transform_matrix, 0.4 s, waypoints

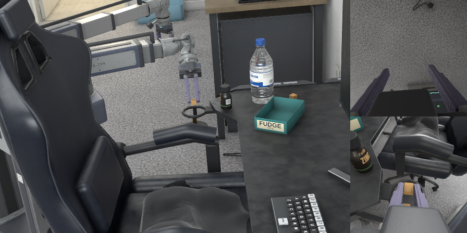R 325 -502 780, -51 -59 -63, -76 66 0, 20. L 793 170 692, 0 0 -100, 0 -100 0, 80. Camera -964 -1912 1633, 58 69 -43, 73 -68 -10
right matrix: -0.413 -0.755 -0.509 0.325 -0.472 0.656 -0.590 -0.502 0.779 -0.004 -0.627 0.780; gripper: 0.020
left matrix: 1.000 0.000 -0.001 0.793 0.000 -1.000 0.001 0.170 -0.001 -0.001 -1.000 0.692; gripper: 0.080

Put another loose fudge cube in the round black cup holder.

right matrix: -0.549 -0.744 -0.381 0.321 -0.614 0.668 -0.421 -0.506 0.567 0.003 -0.823 0.734; gripper: 0.018
left matrix: 1.000 0.000 0.000 0.793 0.000 -1.000 0.001 0.170 0.000 -0.001 -1.000 0.692
